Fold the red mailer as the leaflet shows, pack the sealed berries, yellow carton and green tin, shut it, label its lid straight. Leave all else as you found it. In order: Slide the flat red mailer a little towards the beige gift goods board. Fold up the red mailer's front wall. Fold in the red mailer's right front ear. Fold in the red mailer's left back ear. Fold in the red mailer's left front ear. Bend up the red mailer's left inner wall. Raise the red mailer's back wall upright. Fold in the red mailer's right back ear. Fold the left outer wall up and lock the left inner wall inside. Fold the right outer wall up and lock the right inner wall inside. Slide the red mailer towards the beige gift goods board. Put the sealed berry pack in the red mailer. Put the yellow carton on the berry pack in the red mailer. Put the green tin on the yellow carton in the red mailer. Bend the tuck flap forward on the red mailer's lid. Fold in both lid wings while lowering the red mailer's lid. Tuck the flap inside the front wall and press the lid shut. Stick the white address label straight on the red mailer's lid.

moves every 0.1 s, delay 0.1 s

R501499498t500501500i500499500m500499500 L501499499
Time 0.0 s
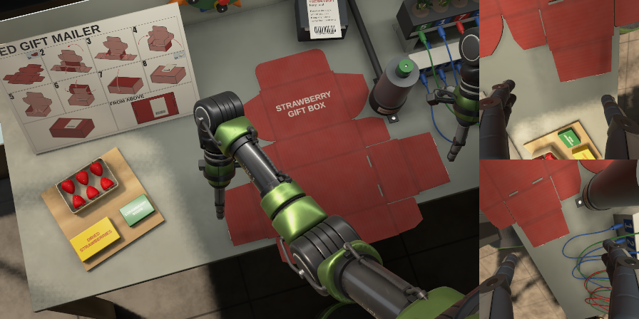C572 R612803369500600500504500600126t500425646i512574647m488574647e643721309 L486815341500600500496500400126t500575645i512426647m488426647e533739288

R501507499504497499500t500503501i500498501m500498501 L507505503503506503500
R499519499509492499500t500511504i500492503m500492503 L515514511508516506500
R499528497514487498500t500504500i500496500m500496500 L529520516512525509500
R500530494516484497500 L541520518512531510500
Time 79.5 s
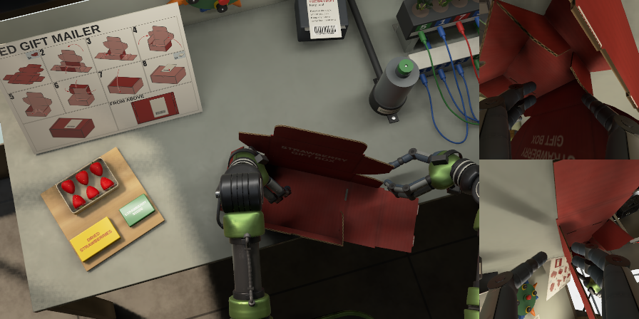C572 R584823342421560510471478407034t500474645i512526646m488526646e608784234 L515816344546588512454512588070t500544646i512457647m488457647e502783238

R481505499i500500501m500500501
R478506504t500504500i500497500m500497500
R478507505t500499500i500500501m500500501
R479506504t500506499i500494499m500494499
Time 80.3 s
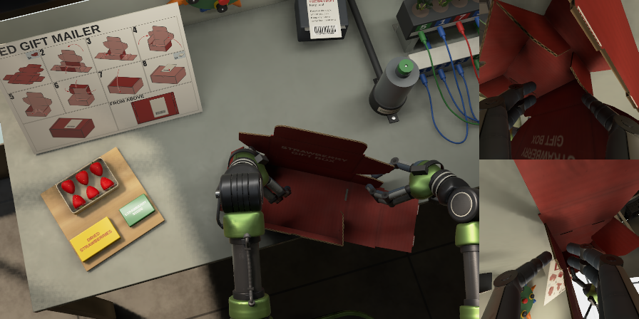C572 R574826342422561512470480407021t500481644i512519646m488519646e610784233 L515816344546588512454512588070t500544645i512457647m488457647e502783238

Rt500503501i500496500m500496500
Ri500495500m500494500 Lt500502501
Rt500505500i500495500m500494500
Rt500505500i500495500m500495500
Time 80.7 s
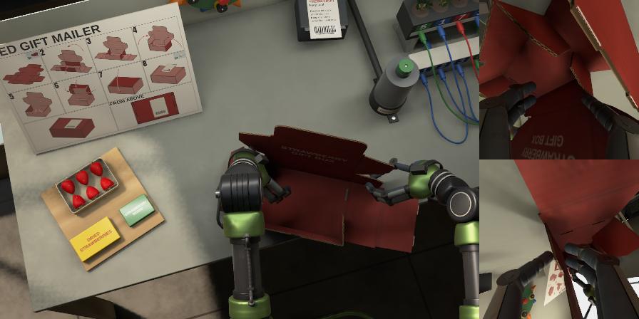C572 R574826342422561512470480407016t500483645i512516647m488516647e610784233 L515816344546588512454512588069t500544645i512457647m488457647e502783238

Rt500505500i500495500m500494500
Rt500505500i500495500m500494500
Rt500500499i500495500m500494500
Rt500499500i500495500m500499500
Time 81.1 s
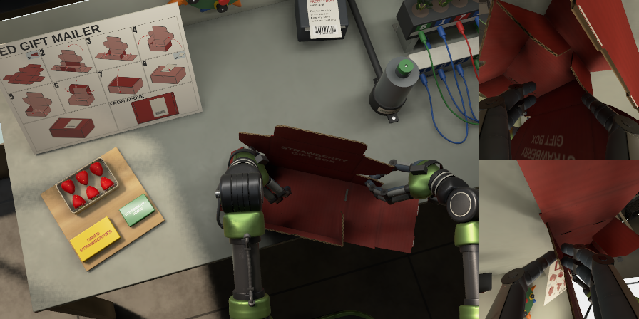C572 R574826342422561512470480407005t500488646i512510647m488509647e610784233 L515816344546588512454512588070t500544645i512457647m488457647e502783238

Rt500502500i500499500m500498499
Rt500510497i500495498m500494497
Rt500517493i500491495m500488495
R499500501499501500500t500519490i500488493m500484492 Lt500503501
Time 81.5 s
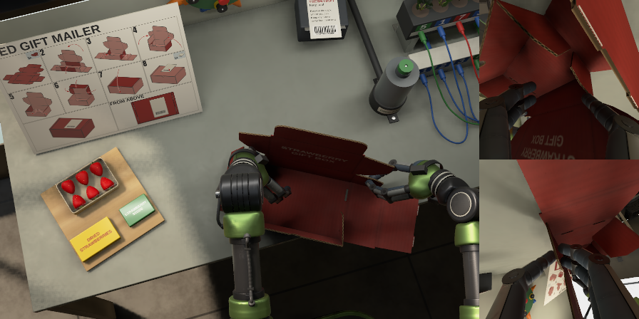C572 R574826342422561512470480407001t500489646i512506646m488508647e610784233 L515816343546588512454512588070t500544645i512457647m488457647e502783238

R499500503498508499500m500483492
R499500505496515498500t500517491i500489494m500482491
R498500506495521498500i500489495
R496500506495524498500
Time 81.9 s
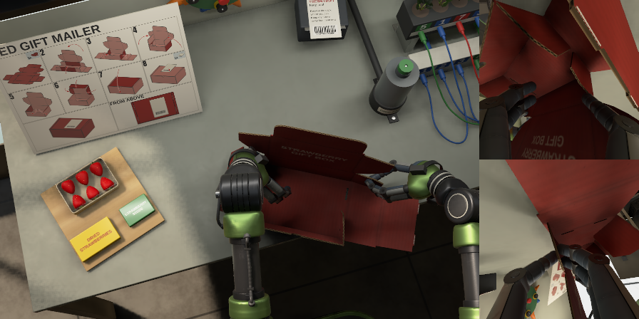C572 R574826343424562518461478411000t500492644i512504645m488509647e610783231 L515816343546588512454512588070t500544645i512457647m488457647e502783238

R495500505495525497500
R493500505495525497500
R492500505495525497500
R491500505495525498500
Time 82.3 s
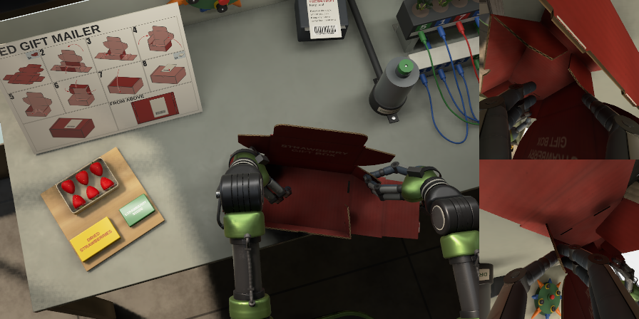C572 R573826344433566534438475426000t500492644i512504645m488509647e613783228 L515816343546588512454512588070t500544645i512457647m488457647e502783238

R490500506496525498500
R489500507496525499500
R489500508496525499500
R488500507496526499500
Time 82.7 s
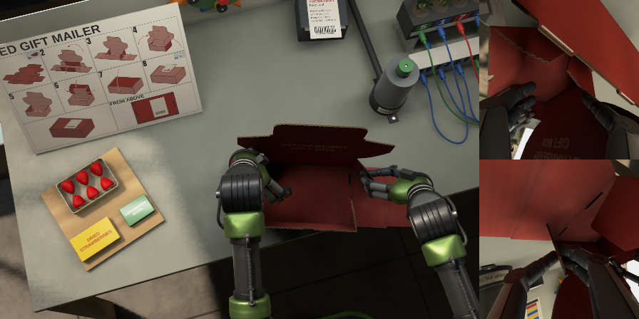C572 R570826346443568546422473443000t500492644i512505645m488509647e616783229 L515816343546588512454512588070t500544645i512457647m488457647e502783238

R487500506496526499500
R486500505496525500500
R486500505496525500500 Lt500504501
R486500505496525501500
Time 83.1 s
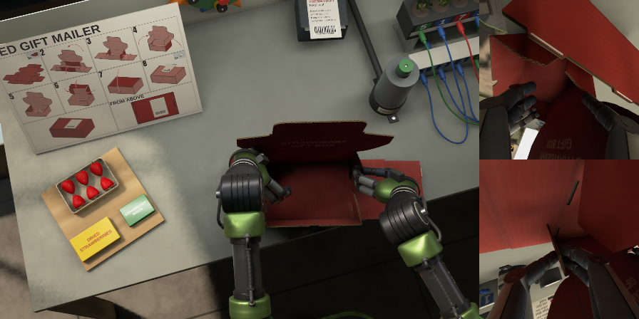C572 R567826348459570558409472469000t500492644i512505646m488508647e616784236 L515816343546588512454512588069t500543645i512457647m488457647e502783238

R485500505497525501500
R485501504497525501500
R485501504497525501500
R485501504496525502500
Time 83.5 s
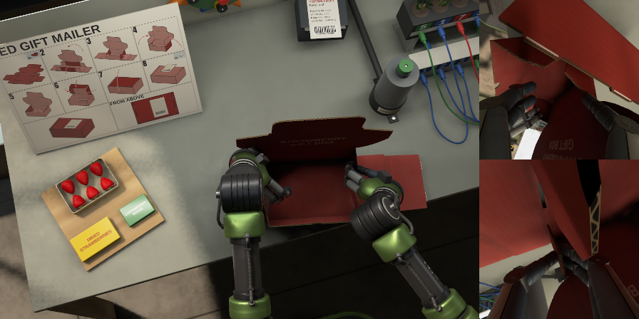C572 R563826349475572565404471496000t500492644i512505646m488508647e612785244 L515816343546588512454512588069t500544645i512457647m488457647e502783238

R485500504496525502500
R486500504496525503500t500515492i500487493
R486500504496524503500 Lt500505501
R487501503496523503500
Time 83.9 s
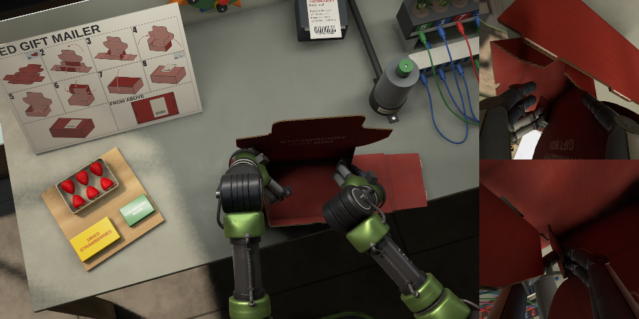C572 R559825351495573568409469527000t500492644i512505646m488508646e602784255 L515816343546588512454512588069t500543645i512457647m488457647e502783238

R490501503497517502500
hold
hold
hold
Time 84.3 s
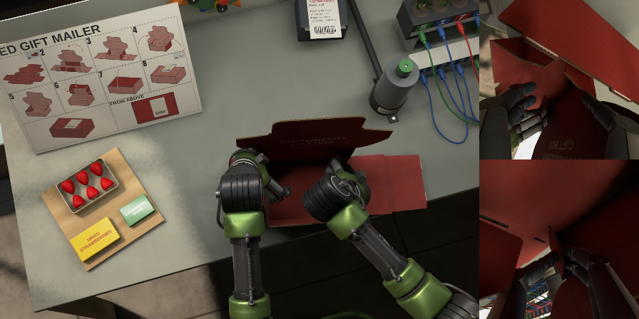C572 R556826351506575566416468543000t500492644i512506646m488507646e597783260 L515816343546588512454512588069t500543645i512457647m488457647e502783238

Lt500506501
hold
Rt500508497i500493496m500492497
Rt500501500i500499500m500499500
Rt500498500i500501500m500501500
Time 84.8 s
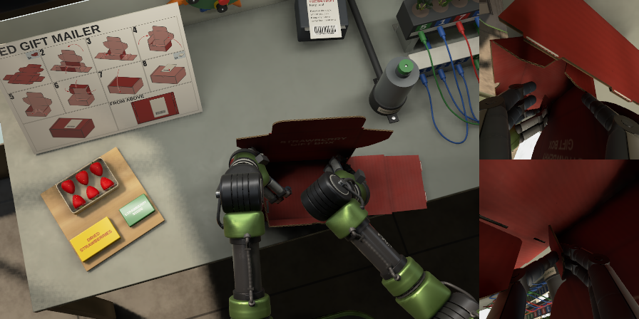C572 R556826351506575566416468544000t500491644i512506646m488507646e597783260 L515816343546588512454512588069t500543645i512457647m488457647e502783238

Rt500497500i500502500m500503500
Rt500497499i500504499m500504499 Lt500506501
Rt500495500i500507500m500505500 Lt500507501
Rt500494501m500505500
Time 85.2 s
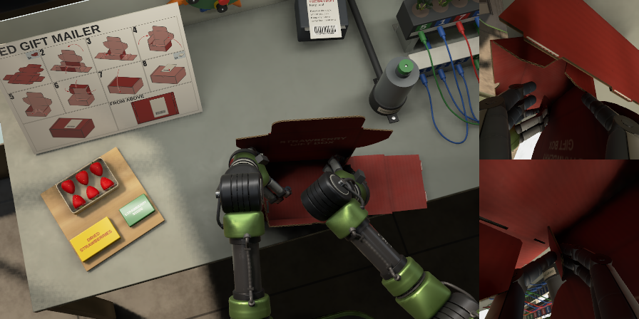C572 R556826351506575566416468544005t500488644i512509646m488511646e597783260 L515816343546588512454512588069t500544645i512457647m488457647e502783238

Rt500494501
R503498500501494499500t500493501i500504500m500504500
R508495499502484499500t500494501
R513488497502475498500t500493500i500505500m500505500
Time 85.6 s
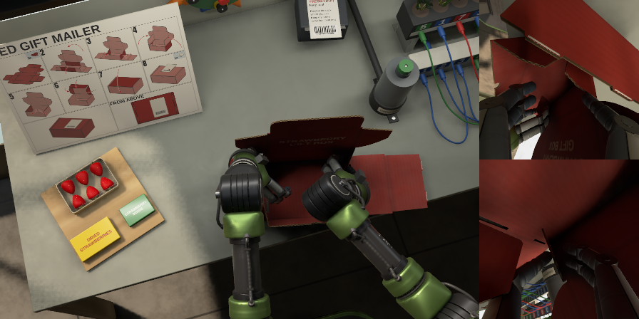C572 R556825351504575566415468541019t500480645i512515647m488516646e597783260 L515816343546588512454512588070t500544646i512457647m488457647e502783238

R515480496503471498500t500494500
R516474496503471498500t500494500i500505500m500505500
R516473497504472498500t500501500i500504500
R519479501505472498500t500502500i500504500m500504500
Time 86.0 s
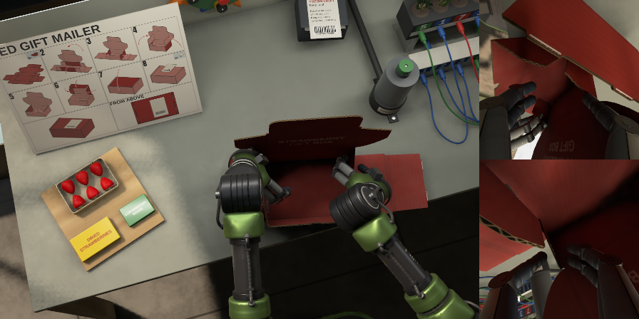C572 R561818350482573566405469508031t500472646i512521647m488521646e608785249 L515816343546588512454512588070t500544646i512457647m488457647e502783238

R524489507508471499500
R529498512510469499500t500499500i500503500m500503500
R533503513512468500500t500499500
R534506512512468500500t500498500i500503500m500503500
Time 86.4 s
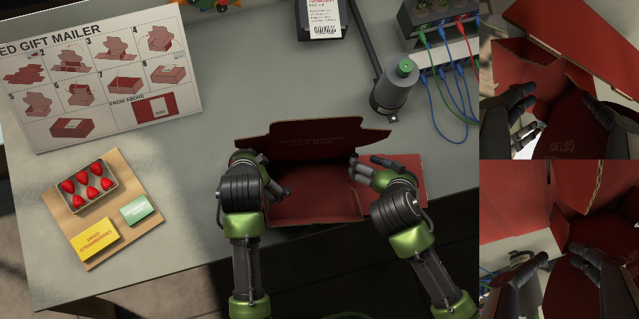C572 R568815352463569563407471478033t500474646i512524647m488524646e613784241 L515816343546588512454512588070t500544646i512457647m488457647e502783238

R534507511512468500500
R534509511511468499500t500498500i500503500m500503500
R535511511511469499500t500498500
R536512511511469498500t500497500i500503500m500502500
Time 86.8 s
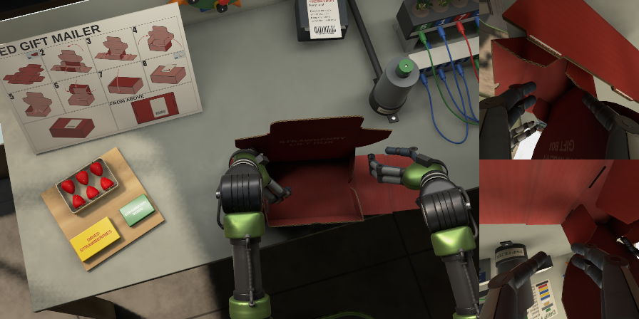C572 R579817355441561553422475442038t500472646i512527647m488527646e613783231 L515816343546588512454512588070t500545646i512457647m488457647e502783238

R536513510510470498500t500498500i500502500
R532511508509474498500m500501500
R522507505507482499500
Lt500505501
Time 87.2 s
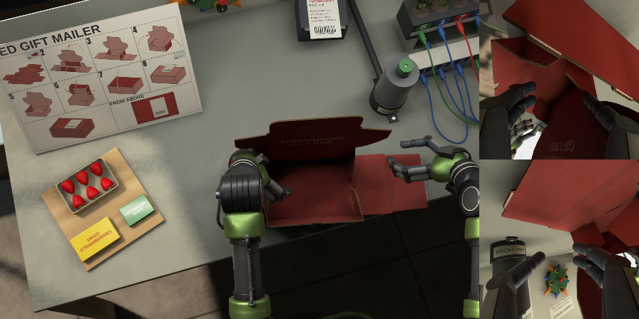C572 R590821357427557537446484417042t500470646i512529647m488529646e609784237 L515816343546588512454512588070t500544646i512457647m488457647e502783238

hold
R499501501500499499500
hold
hold
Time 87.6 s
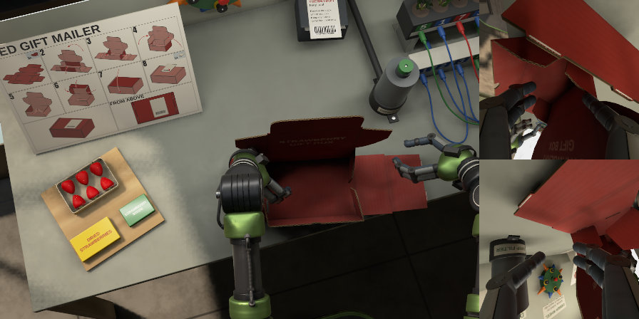C572 R591821357426557536449486415042t500470646i512529647m488529646e609784238 L515816343546588512454512588070t500544646i512457647m488457647e502783238

R487508501494491500500t500499500i500501500m500502500
R475515502488482501500t500498500i500502500
R466520502484474502500m500502500
R463520503484472501500
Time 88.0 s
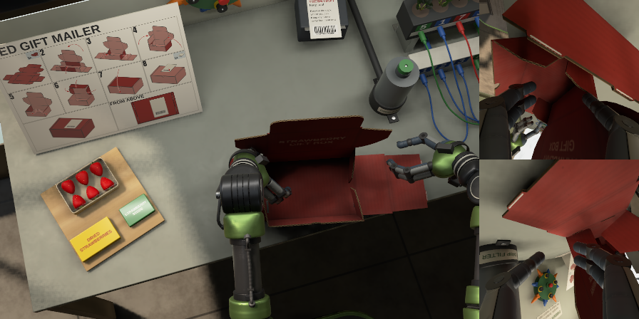C572 R587824357423559523458480411044t500469646i512530647m488530647e609785242 L515816343546588512454512588071t500545646i512457647m488457647e502783238

R458515502488470500500
R453509502494471500500
R454504502498478501500
R459502501499488503500
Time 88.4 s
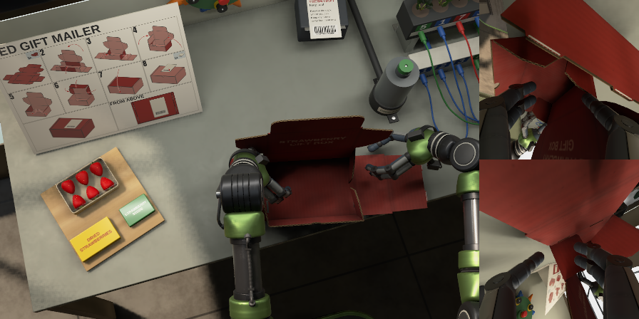C572 R573829357420559489489468406045t500468646i512531647m488531647e611784259 L515816343546588512454512588070t500544646i512457647m488457647e502783238

R467501500500496504500
R472500499500499506500t500503500i500497500m500497500
R478500498500500506500t500505499i500496499m500497500
R483500498500500505500t500511497i500491498m500492498
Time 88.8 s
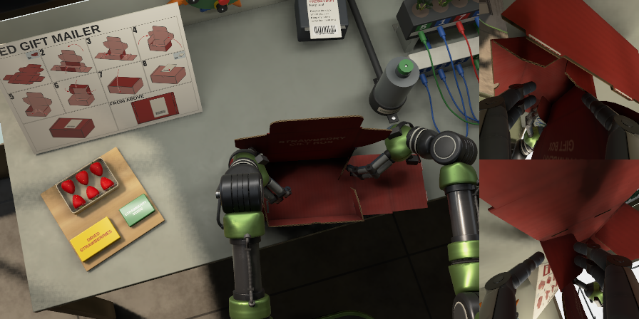C572 R562829357418555484497468405043t500470646i512530647m488530646e610783264 L515816343546588512454512588070t500544646i512457647m488457647e502783238

R487500500500501505500t500511497i500492498m500492498
R490500500500501504500t500508498
R492500501500502504500t500508499i500495499m500492499
R493500502500502503500t500507499i500495499m500492499
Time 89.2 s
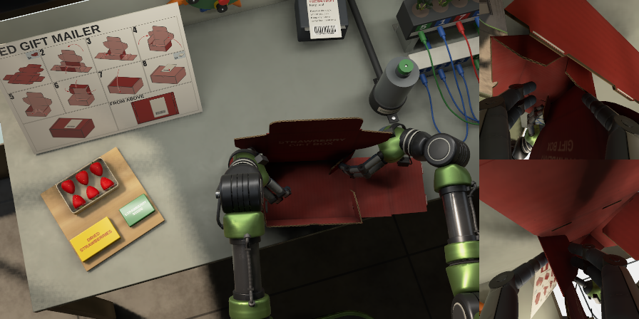C572 R558829357415551484498468405028t500478643i512522645m488524645e609783264 L515816343546588512454512588070t500544646i512457647m488457647e502783238

R494500503500502503500t500508498i500494499m500492499 Lt500506500
R495500503500502503500t500508498i500494499m500492499
R496499503500502503500t500509498i500494500m500492499
R496500503500502503500t500508498i500494499m500492498
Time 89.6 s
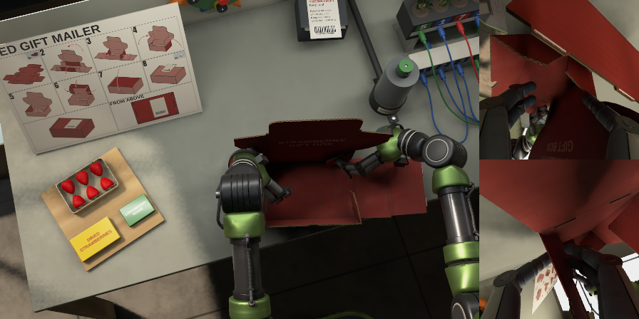C572 R556828358413547487497468405013t500485642i512514644m488516645e609783264 L515816343546588512454512588070t500544645i512457647m488457647e502783238

Rt500509498i500494499m500492498
Rt500504499i500497500m500496499
R499500499500500499500t500501500i500501500m500499500 Lt500505502
R500501496499499498500t500499500i500503501m500499500
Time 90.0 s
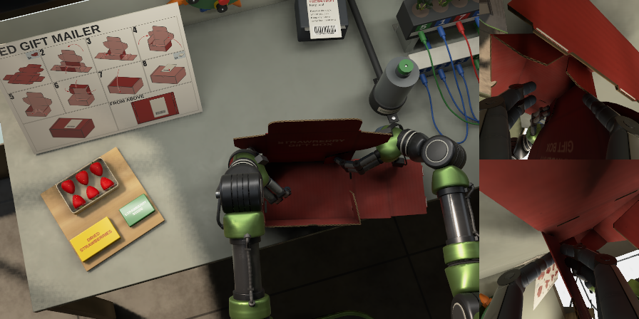C572 R556828358412546488497468405007t500488642i512510643m488515645e609783264 L515816343545588512453512588071t500545645i512457647m488457647e502783238

R501501495499498497500t500498500i500504501m500501500
R502501496499498497500t500500499i500502501m500499500
R504501497500498496500t500499500i500502500m500501500
R506501499500498496500t500498500i500504500m500504500 Lt500505501
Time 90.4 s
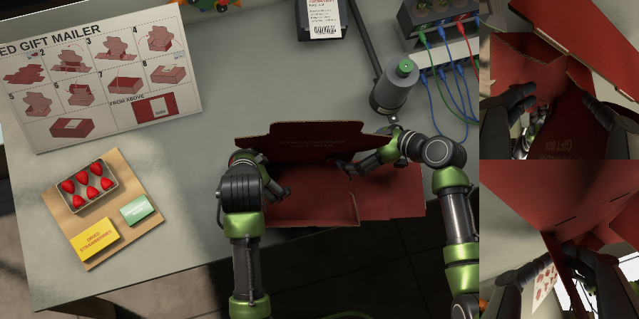C572 R556829357413548486497467406013t500485643i512513644m488516645e609783264 L515816343546588512453512588070t500544646i512457647m488457647e502783238

R508501500500498496500t500489501i500512501m500512500
R509500501500498496500t500492502i500508502m500508501
R512500503500499496500t500486502i500513502m500514501
R517501505500500495500t500491501m500512500
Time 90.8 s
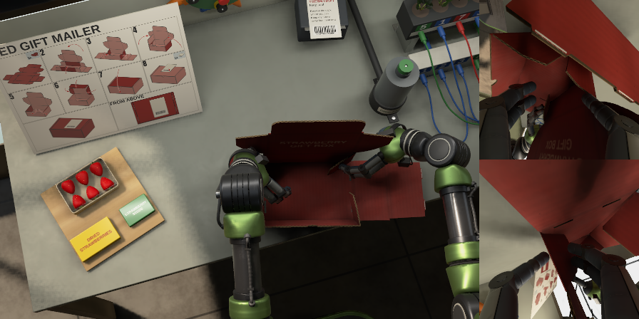C572 R559829357416552484498467405031t500475644i512522646m488526646e609783264 L515816343546588512454512588070t500544646i512457647m488457647e502783238

R524501506500500494500t500494501i500507501m500511500
R532500505500500493500i500504500
R537498499500500494500m500501500 Lt500506501
R536497493m500495500
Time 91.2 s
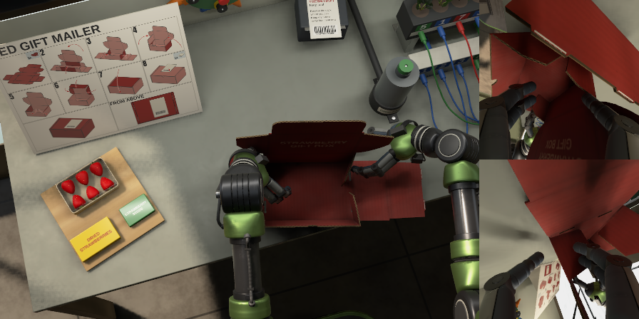C572 R568829358420557484496468405049t500468646i512530646m488537646e610783265 L515816343546588512454512588070t500544646i512457647m488457647e502783238

R526497491m500494500
hold
hold
hold
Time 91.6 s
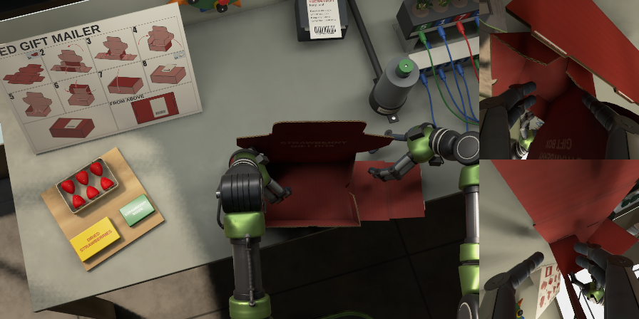C572 R576828356421559484495468405047t500468646i512531646m488532646e611783263 L515816343546588512454512588070t500544646i512457647m488457647e502783238

hold
hold
hold
R499501501
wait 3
R497496495502501497500t500497500i500503500m500502500
R496492489504501495500t500496500i500505500m500504500
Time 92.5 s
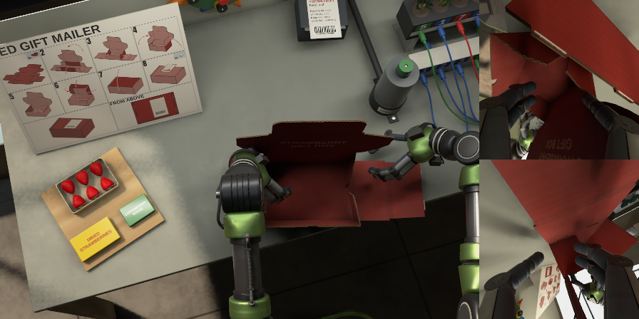C572 R576828356421559484495468405047t500468646i512531646m488532646e611783263 L515816343546588512454512588070t500544646i512457647m488457647e502783238

R494489484505501493500t500495500i500505500m500504500
R493488482506502492500i500504500m500504500 Lt500507501
R493488482506502492500t500495500i500505500m500505500
R493488482506502492500
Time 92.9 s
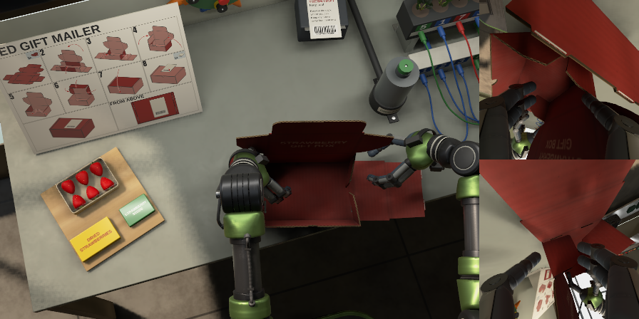C572 R574825351426566489491474404056t500463646i512536646m488536646e610784256 L515816343546588512454512588070t500544646i512457647m488457647e502783238

R493488483506502492500t500495500i500505500m500505500
R493488483506502492500
R492488483506502492500t500495500i500505500m500505500
R492489483506501492500
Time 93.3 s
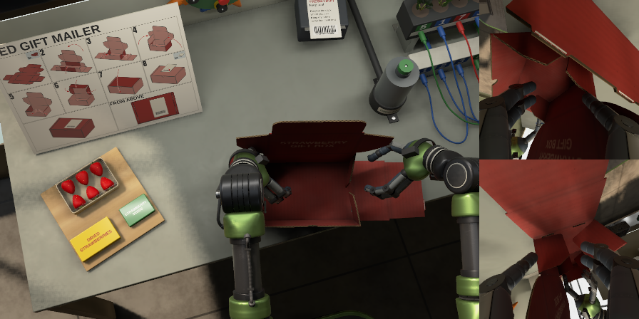C572 R572821345432573496487482403066t500458646i512541646m488541646e610785246 L515816343546588512454512588070t500544646i512457647m488457647e502783238

R492489483506501492500t500495500i500506500m500506500
R492489484506502492500i500504500m500504500 Lt500506500
R491490484507502493500t500494500i500506500m500506500
R491491485507502493500t500496500i500504500m500504500
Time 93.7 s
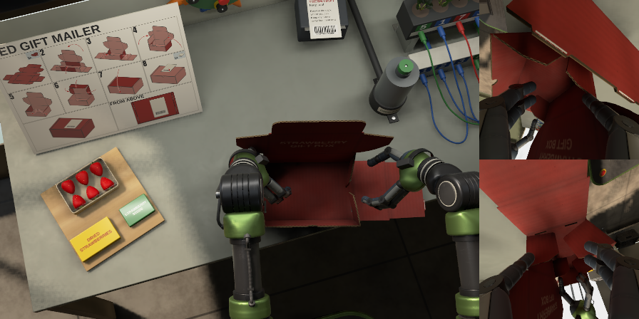C572 R570817340439579502483490402077t500453646i512546646m488546646e611784238 L515816343546588512454512588070t500544645i512457647m488457647e502783238

R490492485507502493500t500494500i500506500m500506500 Lt500506501
R491493487506502493500t500496500i500504500m500504500
R490494487506502493500t500495500i500505500m500505500
R490494488506502493500t500496500i500504500m500504500
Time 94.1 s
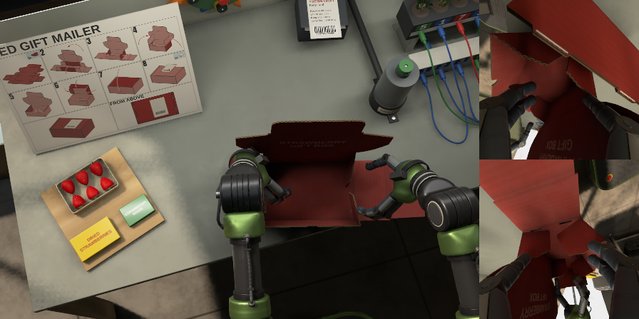C572 R567815335446583510481499402089t500447646i512552646m488552646e613783231 L515816343546588512454512588071t500545645i512457647m488457647e502783238

R489495488506502493500t500495500i500505500m500505500 Lt500505501
R489495489507502493500i500504500m500504500
R489496489507502493500t500495500i500505500m500506500
R489497489507502493500i500504500 Lt500505502
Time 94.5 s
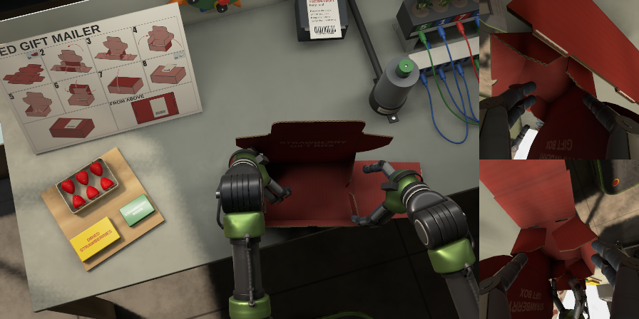C572 R564813331453587517479508403099t500442646i512557647m488557647e617782227 L515816343546588512454512588071t500545645i512457647m488457647e502783238

R489497490507502493500t500494500i500506500m500505500
R488498490507502493500m500504500
R488498490508502493500t500495500i500505500m500505500 Lt500505501
R488498490508502493500t500496500i500504500m500505500
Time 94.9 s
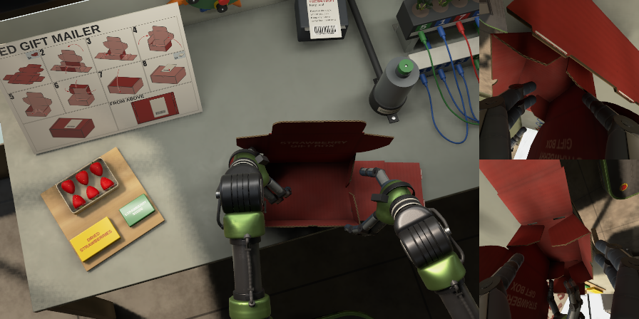C572 R561812328461588525477517404111t500435646i512563647m488563647e622781225 L515816343546588512454512588070t500544646i512457647m488457647e502783238

R488499490508502493500t500495500i500505500m500505500
R488501492507502494500
R491513496505502496500
R495524501
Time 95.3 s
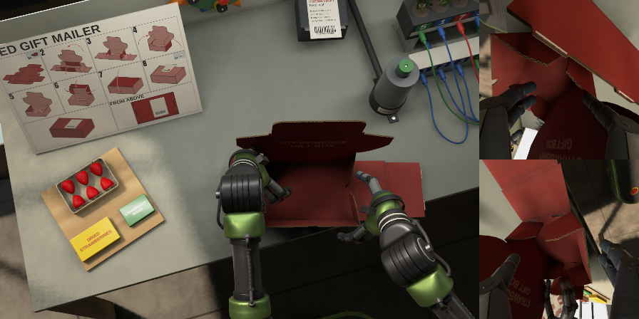C572 R557811325468589534477528407122t500430646i512569647m488569647e627781226 L515816343546588512454512588070t500544646i512457647m488457647e502783238

R497527508501502499500
R497520514501503500500
R495510521500505502500
R494504525500508503500m500499500
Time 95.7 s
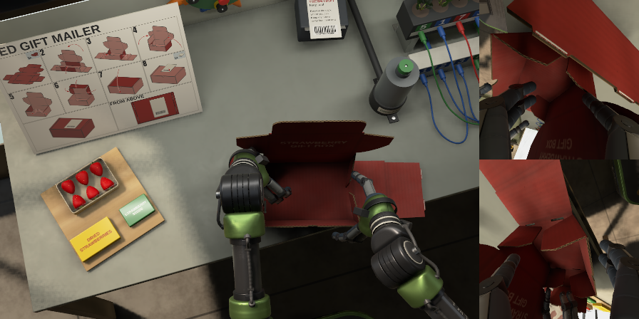C572 R557819327470588537474530408123t500430646i512569647m488569647e627781228 L515816343546588512454512588070t500544646i512457647m488457647e502783238

R492503523498510504500t500501500 Lt500505500
R492503517497511504500m500499500
R492505510494511506500m500499501 Lt500504500
R494507506493509506500t500499500
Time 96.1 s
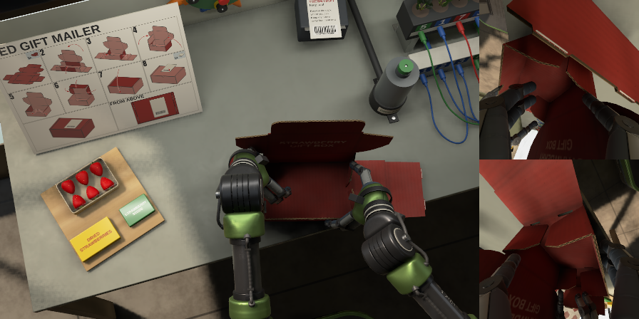C572 R554820333470588538464526411122t500430646i512569647m488570646e622783232 L515816343546588512454512588070t500545645i512457647m488457647e502783238

R496510503491507506500
R498511503492504505500 L501511497t500504501
R499509502494502504500 L499494494
Rt500502500m500497501 L495475491492499497500t500501501
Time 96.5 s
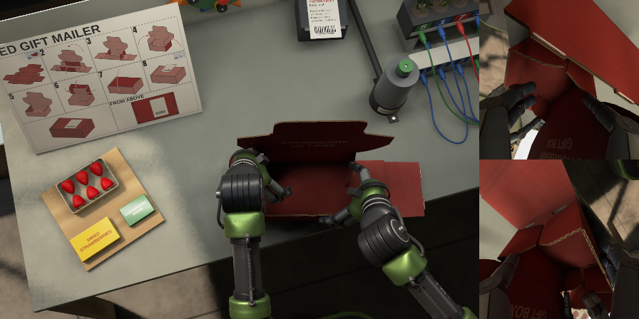C572 R553822335467588533456517412125t500428645i512569647m488571647e619784235 L515816343546588511454512588071t500545645i512457647m488457647e502783238

Rt500503501i500499500m500498500 L482464491488492490500t500492500i500504499m500504499
Rt500508503i500496501m500496501 L470461493484485484500t500485499i500508499m500508499
Rt500512505i500494502m500493502 L460472492480480480500t500481497i500513498m500513498
Rt500512504m500494502 L457482492478478479500t500497500i500504500m500504500
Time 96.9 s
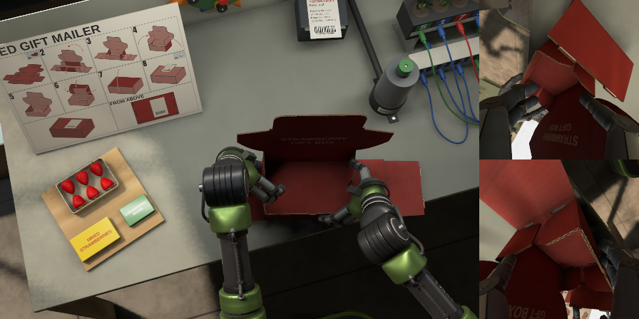C572 R553822335466588534455516412126t500425644i512567647m488570646e619784235 L509806340555584505448529580058t500537645i512462646m488462646e500782242

Rt500510503 L459495493478479480500
Ri500499500m500496501 L463505494479480482500t500504501i500500501m500500501
L467515495480481484500
Rt500507502i500501499 L469522495480481486500t500497500i500504500m500504500
